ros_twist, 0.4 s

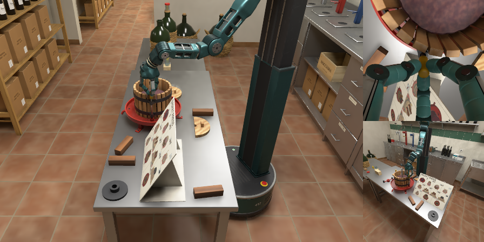R 619 -34 236, -2 0 -100, -84 54 1, 8, tips 0 -12 152, 11 6 152, -11 6 152. Base. Camera 1027 1249 982, -34 -75 -57, -92 40 2

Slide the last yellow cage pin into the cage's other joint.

twist: {linear: {x: -0.003, y: 0.001, z: -0.033}, angular: {x: 0.00, y: 0.00, z: 0.00}}
gripper: {position: 0.010}
thumb: {thumb_x: 0.000, thumb_y: 0.000, thumb_z: 0.000}
index: {index_x: 0.000, index_y: 0.000, index_z: 0.000}
middle: {middle_x: 0.000, middle_y: 0.000, middle_z: 0.000}
cmd_vel: {linear: {x: 0.000, y: 0.000}, angular: {z: 0.000}}
